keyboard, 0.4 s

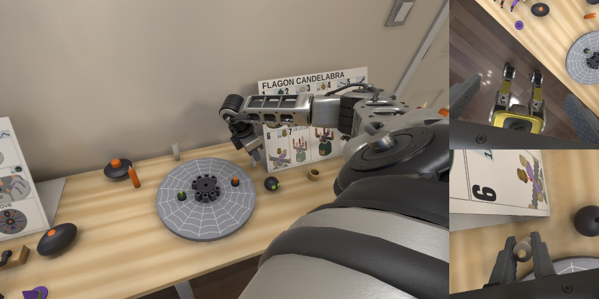R 101 477 519, 38 91 15, 36 0 -93, 19. L -310 20 109, 0 100 0, 67 0 74, 110. Base. Head -48 41. Camera 1318, 0 66 75, 100 0 0

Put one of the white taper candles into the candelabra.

R> r89 x6
